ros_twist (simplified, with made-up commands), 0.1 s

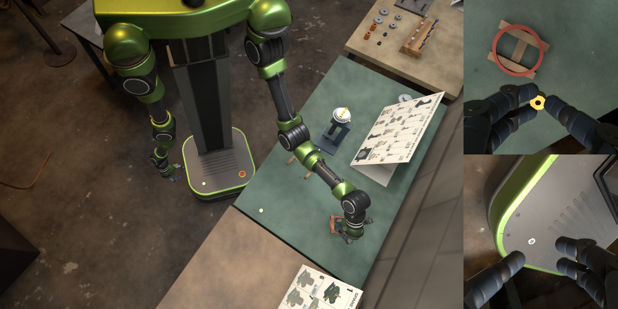R 100 -253 403, -4 54 -84, -72 57 40, 29, tips 0 -24 145, 12 23 147, -12 23 146. L 704 402 847, 0 0 -100, 100 -2 0, 5, tips 0 12 145, 12 -11 147, -12 -10 147. Base. Camera 756 -60 2042, -39 8 -92, 25 97 -2

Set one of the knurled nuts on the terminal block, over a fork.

right_twist: {linear: {x: 0.000, y: 0.000, z: 0.000}, angular: {x: 0.00, y: 0.00, z: 0.00}}
right_gripper: {position: 0.029}
right_thumb: {thumb_x: 0.000, thumb_y: 0.000, thumb_z: 0.000}
right_index: {index_x: 0.000, index_y: 0.000, index_z: 0.000}
right_middle: {middle_x: 0.000, middle_y: 0.000, middle_z: 0.000}
left_twist: {linear: {x: 0.000, y: 0.000, z: 0.000}, angular: {x: 0.00, y: 0.00, z: 0.00}}
left_gripper: {position: 0.000}
left_thumb: {thumb_x: 0.000, thumb_y: 0.000, thumb_z: 0.000}
left_index: {index_x: 0.000, index_y: 0.000, index_z: 0.000}
left_middle: {middle_x: 0.000, middle_y: 0.000, middle_z: 0.000}
cmd_vel: {linear: {x: -0.021, y: -0.306}, angular: {z: 0.16}}
